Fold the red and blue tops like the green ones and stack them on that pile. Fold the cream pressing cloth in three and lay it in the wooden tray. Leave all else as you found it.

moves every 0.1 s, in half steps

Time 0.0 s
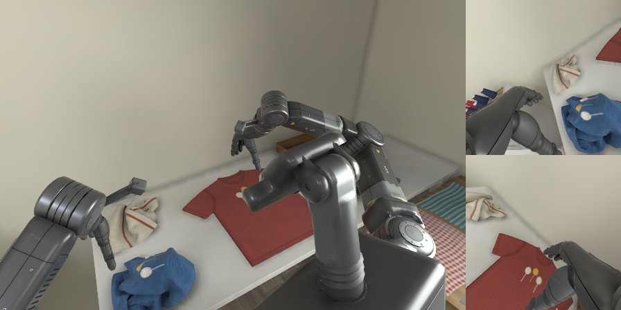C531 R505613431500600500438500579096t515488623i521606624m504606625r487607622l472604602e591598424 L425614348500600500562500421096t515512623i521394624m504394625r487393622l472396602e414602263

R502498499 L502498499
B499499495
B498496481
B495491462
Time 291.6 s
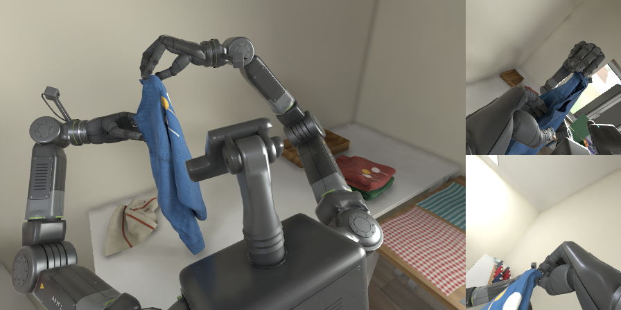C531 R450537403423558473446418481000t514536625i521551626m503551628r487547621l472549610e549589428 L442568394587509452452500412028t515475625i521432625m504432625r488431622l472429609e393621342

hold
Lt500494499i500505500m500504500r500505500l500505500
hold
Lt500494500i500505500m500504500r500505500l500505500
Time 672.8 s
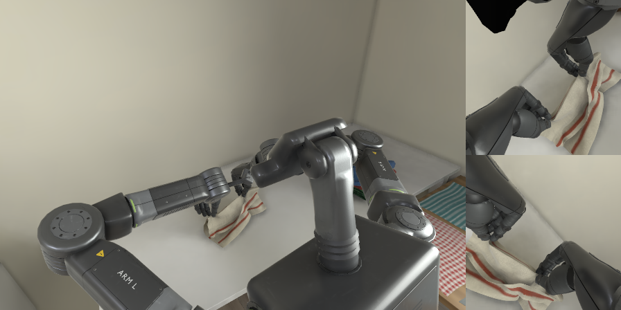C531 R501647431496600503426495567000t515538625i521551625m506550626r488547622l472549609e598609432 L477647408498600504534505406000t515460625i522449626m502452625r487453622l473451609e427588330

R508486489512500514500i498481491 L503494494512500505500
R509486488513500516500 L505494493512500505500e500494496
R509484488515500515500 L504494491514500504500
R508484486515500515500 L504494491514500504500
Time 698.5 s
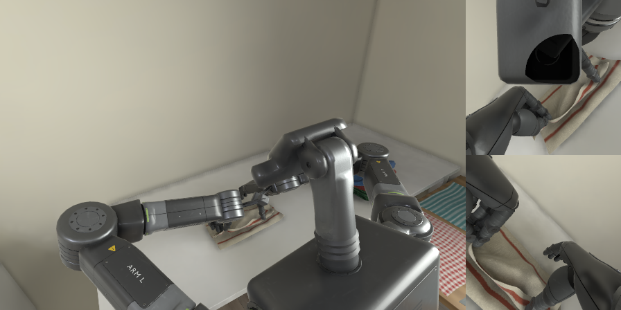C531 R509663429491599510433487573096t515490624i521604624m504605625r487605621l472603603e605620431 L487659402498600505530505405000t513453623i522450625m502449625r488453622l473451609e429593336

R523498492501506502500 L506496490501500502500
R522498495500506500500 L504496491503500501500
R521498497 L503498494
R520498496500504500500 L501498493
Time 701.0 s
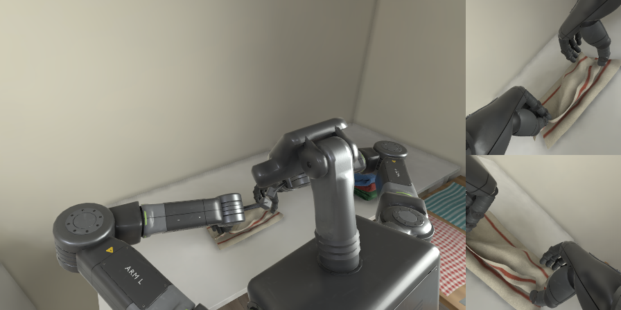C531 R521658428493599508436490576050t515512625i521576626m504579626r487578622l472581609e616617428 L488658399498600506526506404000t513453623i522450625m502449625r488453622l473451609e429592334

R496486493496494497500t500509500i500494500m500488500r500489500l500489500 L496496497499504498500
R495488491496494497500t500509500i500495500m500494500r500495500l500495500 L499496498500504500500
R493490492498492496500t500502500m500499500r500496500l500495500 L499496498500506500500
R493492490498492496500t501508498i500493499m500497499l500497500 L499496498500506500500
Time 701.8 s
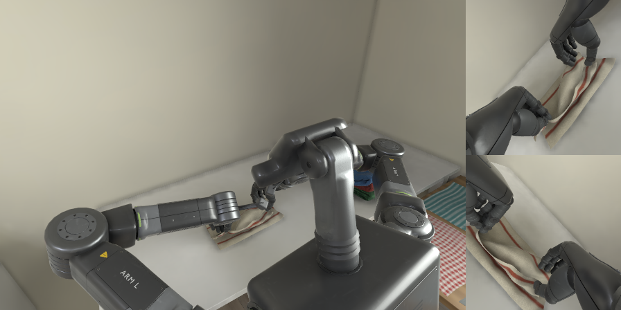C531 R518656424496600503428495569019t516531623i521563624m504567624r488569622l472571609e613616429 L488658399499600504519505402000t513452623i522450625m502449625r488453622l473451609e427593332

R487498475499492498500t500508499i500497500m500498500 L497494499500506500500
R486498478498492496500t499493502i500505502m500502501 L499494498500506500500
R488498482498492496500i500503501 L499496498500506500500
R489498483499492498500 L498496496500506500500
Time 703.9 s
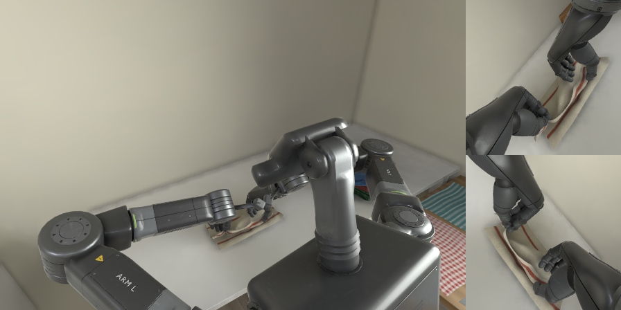C531 R514660415499600500422499562028t515525625i521568626m504568625r488569622l472571609e607616431 L487657399500600504513504401000t513452623i522450625m502449625r488453622l473451609e425593330

R499510494
R500510496
R501510497
R501512497
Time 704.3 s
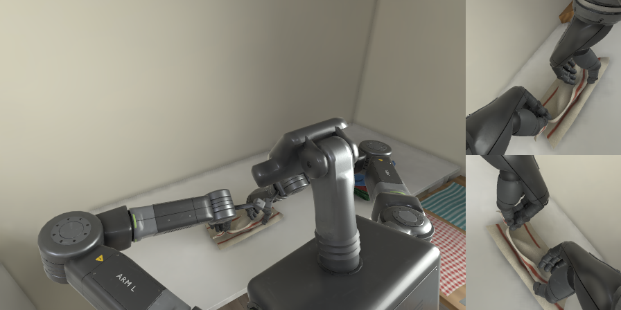C531 R514663415500600500422500562028t515525625i521568626m504568625r488569622l472571609e606617431 L487657399500600504513504401000t513452623i522450625m502449625r488453622l473451609e425593330

R501510497
R499508498
R499504498
hold
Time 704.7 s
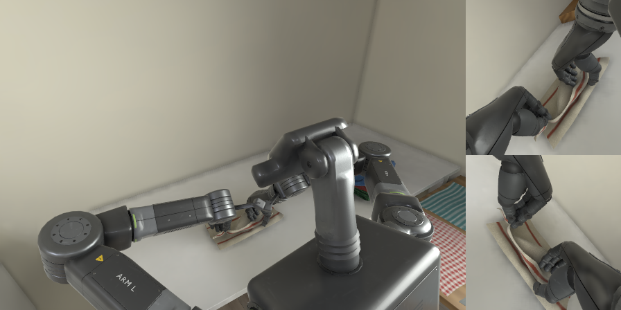C531 R514665415500600500422500562028t515525625i521568626m504568625r488569622l472571609e606619431 L487657399500600504513504401000t513452623i522450625m502449625r488453622l473451609e425593330

hold
hold
R503496496t500506500i500493500m500495500r500495500l501495500
R504496495
R504496495t500506500i500493500m500495500r500495500l500495500
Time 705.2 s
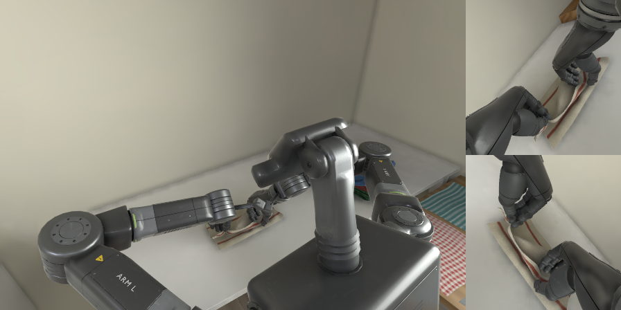C531 R514665414500600500422500562020t515529625i521563626m504565626r488565622l473568609e606619431 L487657399500600504513504401000t513452623i522450625m502449625r488453622l473451609e425593330

R504496495t500506500i500493500m500495500r500495500l500495500
R504496495t500505500i500493500m500495500r500495500l500495500
R506496494t500505500i500493500m500495500r500495500l500494500
R506496494t500506500i500492499m500494500r500495500l500494500
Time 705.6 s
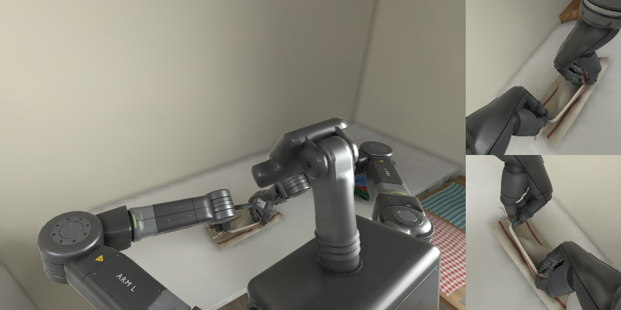C531 R515664414500600500422500562009t515534625i521557627m504559626r488559622l472562609e607619431 L487657399500600504513504401000t513452623i522450625m502449625r488453622l473451609e425593330

Rt500507499i500491498m500494500r500495500l500494500
R503498496t501508499i500490498m500494500r500495500l500494500
Rt500507500m500494500r500495500l500494500
Rm500494500r500495500l500494500
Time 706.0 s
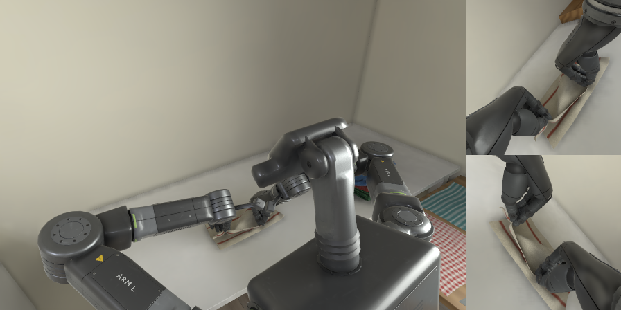C531 R515664413500600500422500562000t514540626i522549625m504551626r487553622l472553610e608618431 L487657399500600504513504401000t513452623i522450625m502449625r488453622l473451609e425593330

Rt501507499m500495499r500495500l501495500
Rt502510496i499494498m500497498r500495500
Rt503526490i498487494m500493496
Rt505538482i497481490m501490494
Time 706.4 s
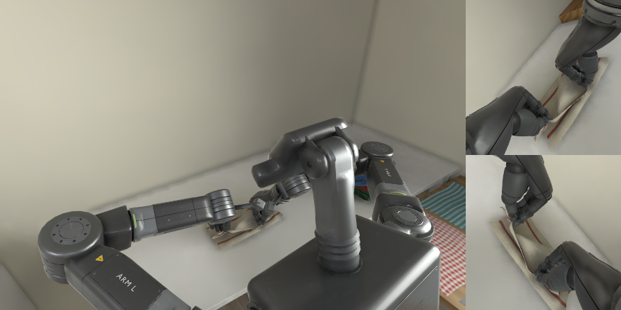C531 R516664413500600500422500562000t514545624i524547625m503549625r487547622l473549610e608618431 L487657399500600504513504401000t513452623i522450625m502449625r488453622l473451609e425593330

Rt506540480i495480490m501489495
Rt506534481i495484491m502488494
Ri496482490
Ri496481490
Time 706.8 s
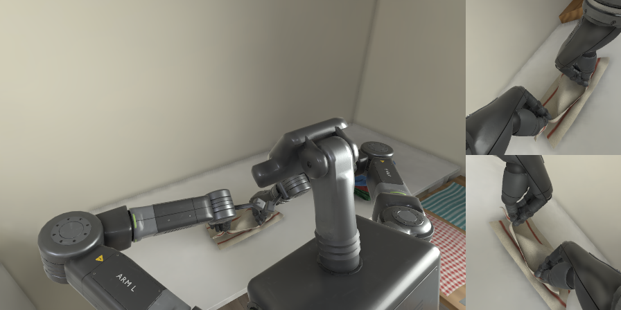C531 R516664413500600500422500562000t512551623i522546624m502549626r487547622l473549610e608619431 L487657399500600504513504401000t513452623i522450625m502449625r488453622l473451609e425593330

hold
Rt507530483
hold
R499494498
R499490498503502501500
R500486500 L500496500
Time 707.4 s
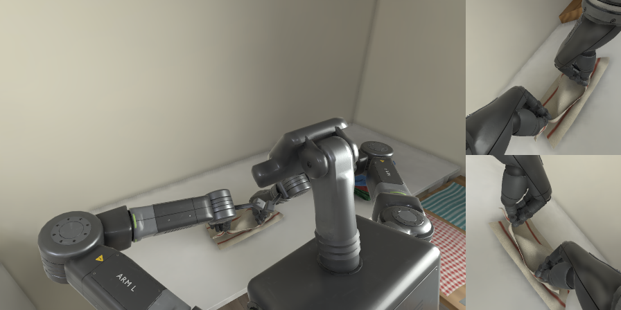C531 R515663414500600500422499563000t512552622i521547624m502549626r487547622l473549610e607618431 L487657399500600504513504401000t513452623i522450625m502449625r488453622l473451609e425593330

R500484500503502501500i497481490 L500496500500498500500
R500482500501502502500 L500494500
R500480500501504502500 L499496498501496502500
R501480502501504502500 L499496498
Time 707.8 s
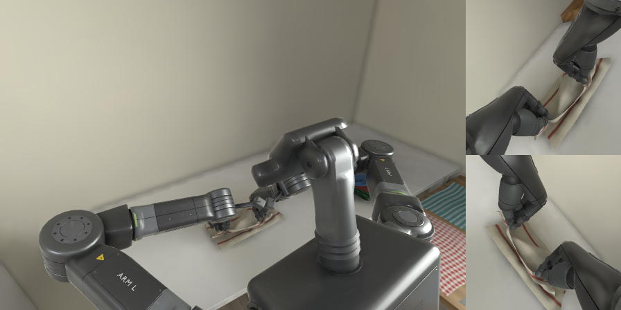C531 R515660414499600501424498565000t512552623i521547624m502549626r487547622l473549610e607617431 L487657399499600504515504401000t513452623i522450625m502449625r488453622l473451609e426592330

R501480502503504501500t503491502i500504501m502501499r500504500l500504500 L499496498
R501482502 L500494500500498500500
R500482500501502502500 L500494500500496500500
R500484500501502502500t502501499i500498500m501498499
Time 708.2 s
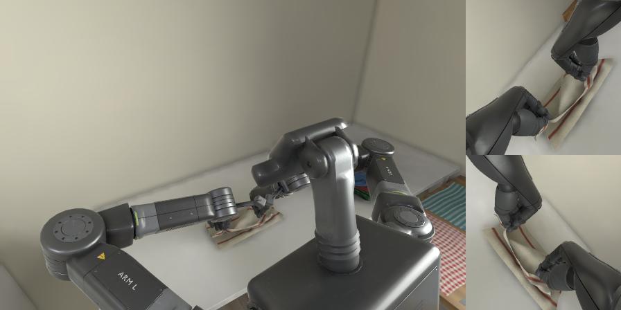C531 R515657415498600502425497566000t513549622i522549625m503551626r487551622l473553610e607616431 L487656400499600504517504401000t513452623i522450625m502449625r488453622l473451609e426592330

R500486500t502503498
Rt501496500i501501501m500499500e498490501
Rt500495501i501502501m500499500 Le502492499
R501498497500502500500t500494501i501503501m500501500
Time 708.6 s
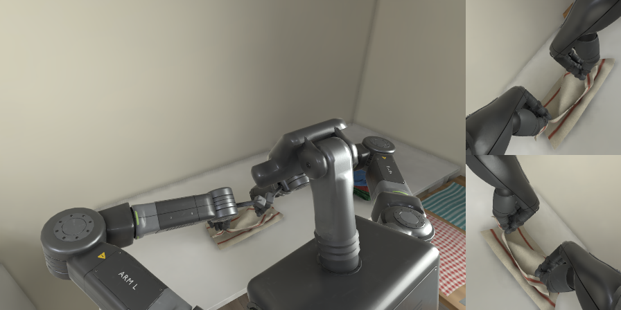C531 R515656415498600502425497566000t513548622i523548625m503550626r487551622l473553610e607614431 L487656400499600504517504402000t513452623i522450625m502449625r488453622l473451609e427592331

Rm500501500
Rt499496500i501504501
R499498498t499497500i501503501
Ri502503501
Rt499497500i503503501m499501501 L499496498
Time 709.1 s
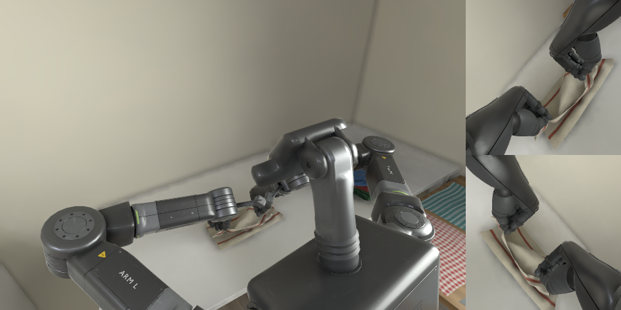C531 R515656415498600502426497567000t513548621i524548625m503550625r487551622l473553610e607614431 L487656400499600504517504401000t513452623i522450625m502449625r488453622l473451609e427591331

R502496499t498491501i502508502m498507501r500505500l499505500 L500494500
R502494499t498481502i502516503m499514502r500514501l500508500 L498490501
R503490501t498477502i499519502m499517502r500518501l500512500 L499488503
R503490501t500483501i499514500m500512500r499513501l500512500 L499486503500498500500
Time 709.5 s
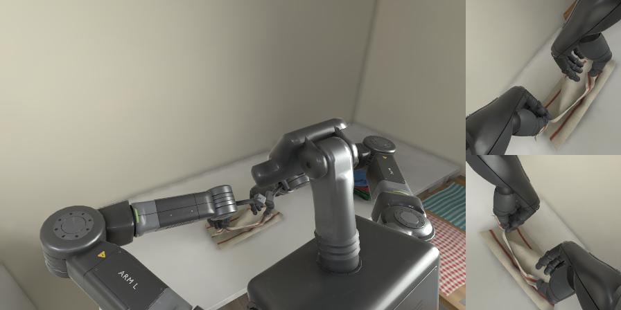C531 R516655415498600502426497567022t511528622i525565628m501565627r487566623l473563610e607614431 L487655400499600503517504401000t513452623i522450625m502449625r488453622l473451609e427590330

R504490503t501492501i498508499m500508500r500507499l500510500 L499484503
R504490503t502498501i498502499m500503499r500502499 L497484504
R504488503m502501499r501500499 L496482505
R505486502i499499499 L496482505
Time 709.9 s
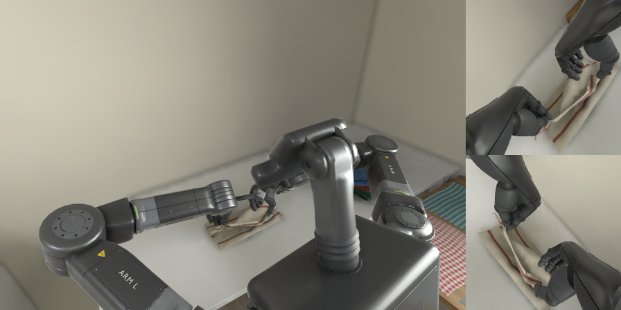C531 R516653416498600502426497567031t513524623i523569627m503570626r487569622l473571610e608613430 L486652401499600503518503402000t513452623i522450625m502449625r488453622l473451609e427589330

R505486502t501501500i499499499m502499499 L497482504
R505488502 L497484504
R504490503t501501501 L497484504
R503490501 L497484504
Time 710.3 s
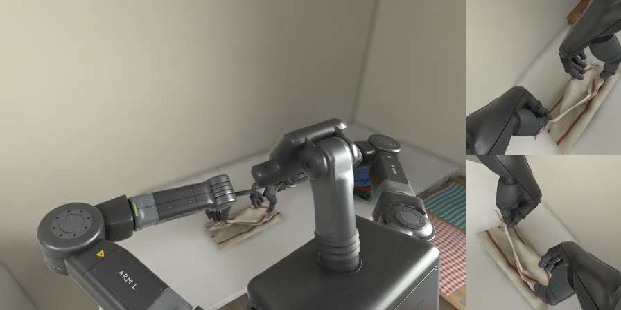C531 R517652417498600502426497567029t514524624i522568626m504569625r488569622l473571610e610612430 L486649403499600503518503402000t513452623i522450625m502449625r488453622l473451609e427588330

R503492501t502501501i499500500 L499486503
R502492499 L498490501
L500494500
hold
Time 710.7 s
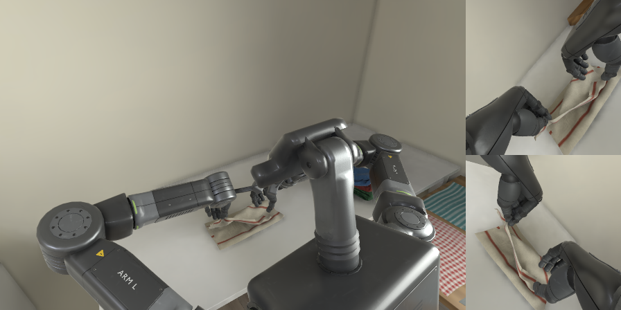C531 R518651417498600502426497567029t515525625i521568626m504569625r488569622l473571610e610612430 L486648403499600503518503402000t513452623i522450625m502449625r488453622l473451609e428587330

hold
R499498498501498502500
R494498494 L501498497500504500500
R490500490 L501498497500508500500
R485500485500498500500 L499498498501510497500
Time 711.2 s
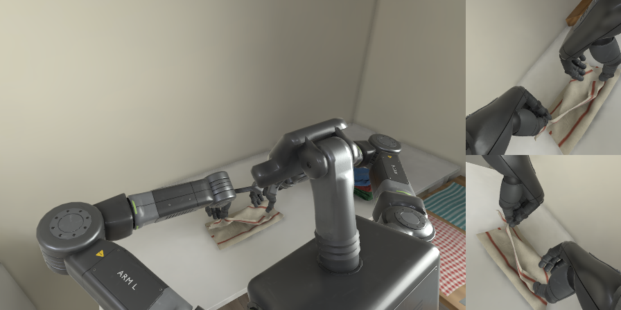C531 R517651416497600503425496566028t515525625i521568626m504569625r488569622l473571610e610612430 L486648403499600503515503401000t513452623i522450625m502449625r488453622l473451609e427587329

R482502484 L499498498501512497500
R482504484500498500500 L498498496500516500500
R482506483502496499500 L499496498500518500500
R482508483 L499498498500520500500
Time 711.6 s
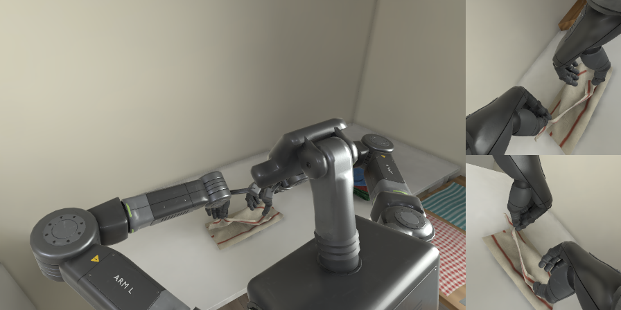C531 R513652414497600503424496565028t515525625i521568626m504569625r488569622l473571610e605612431 L486648403500600503506503400000t512452623i522450625m502449625r488453622l473451609e426589327

R482510483500496500500 L501498497502520499500
R482514484 L499498498502520499500
R483518486500500500500 L501496497502520499500
R485520490500504500500 L501496497500518500500e495502491
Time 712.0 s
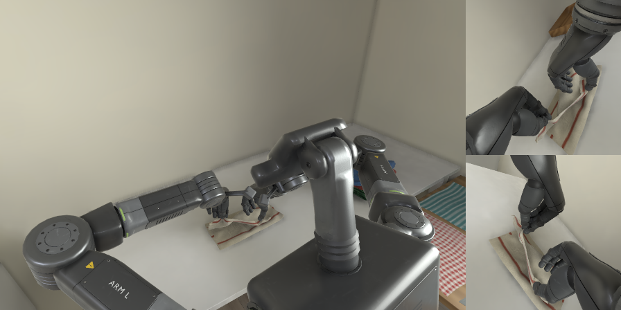C531 R510655411497600503423496564028t515525625i521568626m504569625r488569622l473571610e600614432 L486648403501600504492504400000t512452623i522450625m501449626r488453622l473451609e424591325

R491522491 L501498497500514500500
R494520494 L499498498500510500500
R497520495
R498516496
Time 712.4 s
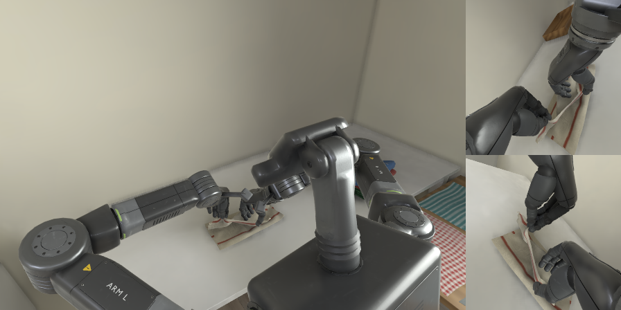C531 R508659410497600502424496565028t515525625i521568626m504569625r488569622l473571610e597616433 L485648403501600504485504401000t512452623i522450625m501449626r488453622l473451609e423591324

R499512498 L502498499
R501508497
hold
L501498497
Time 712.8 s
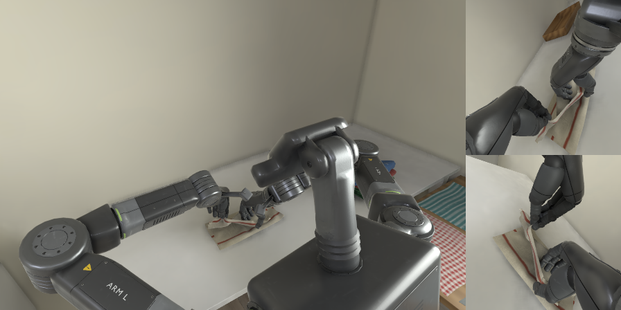C531 R508662410497600502424496565028t515525625i521568626m504569625r488569622l473571610e597618433 L486648403501600504485504401000t512452623i522450625m501449626r488453622l473451609e423591324

hold
hold
R497498499500502500500t500506500i500494500m500495500r500495500l500495500
R493498499500504500500
R490500499500506500500i500494500m500495500r500495500l500495500e481494503
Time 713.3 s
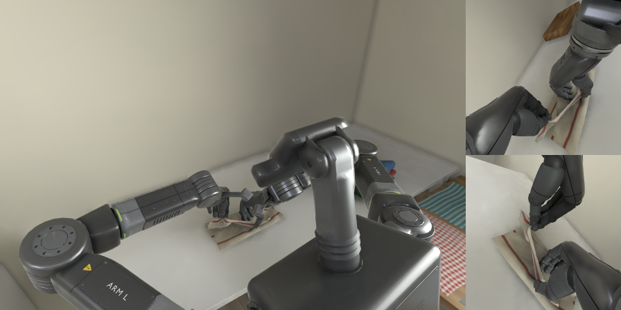C531 R507662410497600502425496566019t515530625i521563626m504565625r488565622l472566610e596618433 L486648403501600504485504401000t512452623i522450625m501449626r488453622l473451609e423591324

R492500498500506500500t500505500i500494500m500494500r500495500l500494500
R495500498t500505500i500494500m500495500r500495500l500494500
Rt500505500i500493500m500494500r500495500l500494500
Rt500505500i500493500m500494500r500495500l500494500
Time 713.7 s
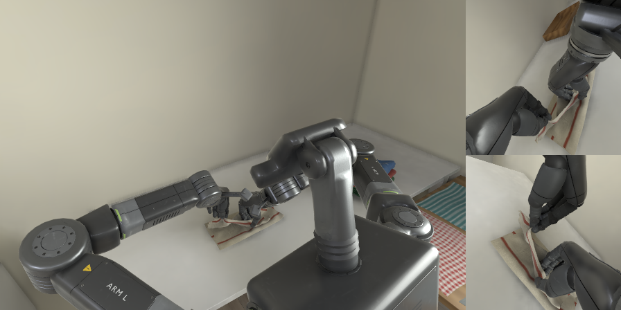C531 R506662410497600502426496568007t515536625i521556626m504558626r488559622l472559610e594617433 L486648403501600504485504401000t512452623i522450625m501449626r488453622l473451609e423592324

Rt500505500i500493500m500494500r500495500l500494500
Rt500505500i500493499m500494500r500495500l500494499
Rt500505499i500493498m500494499r500495500l500493499
Rt500507499m500494499r500495500
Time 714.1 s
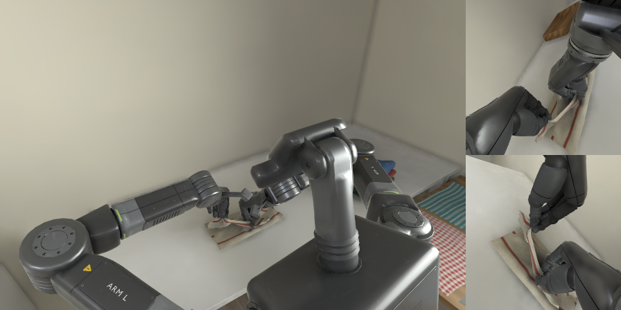C531 R506662410497600502426496568000t515538625i522552626m504551625r488553622l472551609e594617433 L486648403501600504485504401000t512452623i522450625m501449626r488453622l473451609e423592324

Rm500495499r500494500l501496500
Rt501516494i498490496m501497498
Rt503530486i497482492m501494496
Rt505539479i497476489m501491495
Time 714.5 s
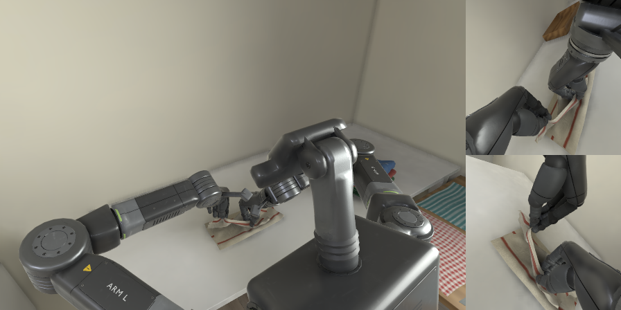C531 R506662410497600502426496568000t515540625i523552626m504549625r488548622l473549609e594617433 L486648403501600504485504401000t512452623i522450625m501449626r488453622l473451609e423592324

hold
Rm501491495
Rm501491495
hold
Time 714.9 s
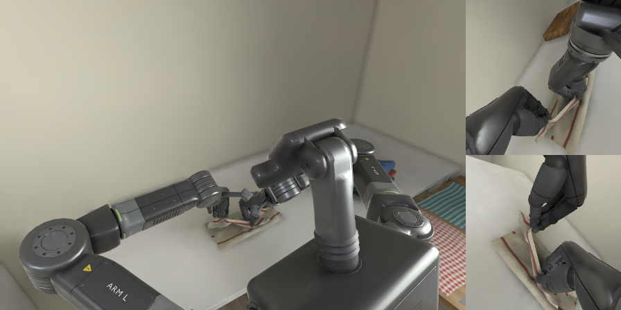C531 R506662410497600502426496568000t514540625i522551626m504549625r488547622l473549609e594617433 L486648403501600504485504401000t512452623i522450625m501449626r488453622l473451609e423592324

hold
R503492501 L502498499500498500500
R506488503500498500500
R508484507500494500500 L503498501500496500500
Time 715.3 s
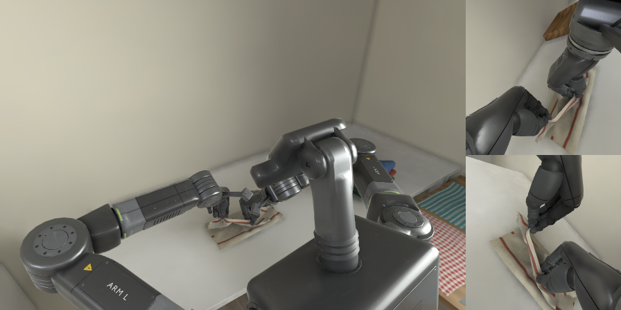C531 R507661411497600502426496567000t514540625i522551626m503548625r488547622l473549609e595616433 L486648403501600503486504401000t512452623i522450625m501449626r488453622l473451609e423591324

R508484507500494500500 L503498501500496500500
R507480510500492500500 L505498502500494500500
R508478511500492500500 L505498502500494500500
R509474513500492500500 L506496503500494500500
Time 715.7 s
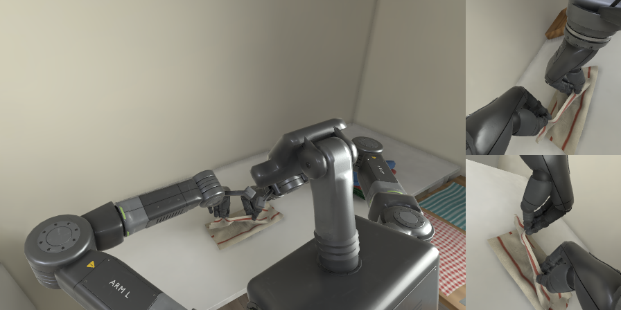C531 R508658413497600502423497563000t514540625i522551626m503548625r488547622l473549609e599615433 L486648404501600503489503401000t512452623i522450625m501449626r488453622l473451609e424591326

R511474512500492500500 L506496503500494500500
R509472513502492499500 L506496503500494500500
R509474513500492500500 L506498503500492500500
R508474514500492500500 L506498503500492500500
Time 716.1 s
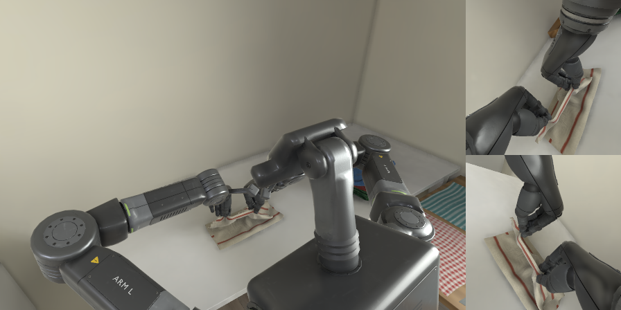C531 R510652416497600502419497559000t514540625i522551626m503548625r488547622l473549609e604613432 L488647405501600503495503400000t512452623i522450625m501449626r488453622l473451609e425590328

R508476514500494500500 L506498503500492500500
R507478512500494500500 L506498503501494502500
R505482509 L504498503501494502500
R505484509500496500500 L504498500500494500500
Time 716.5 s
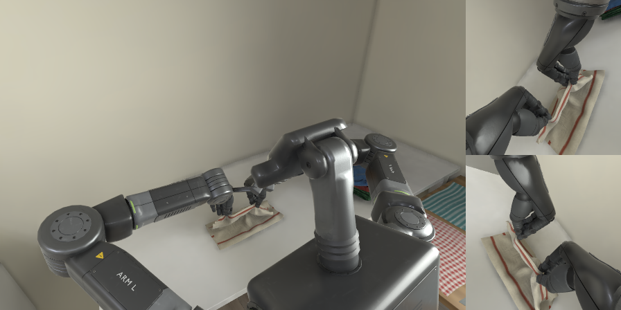C531 R511649418497600502417497556000t514540625i522551626m503548625r488547622l473549609e607612431 L489647406500600503499503400000t512452623i522450626m501449626r488453622l473451609e427590330

R504486507 L504498500
R503488505 L503498501500496500500
Le504494503
hold
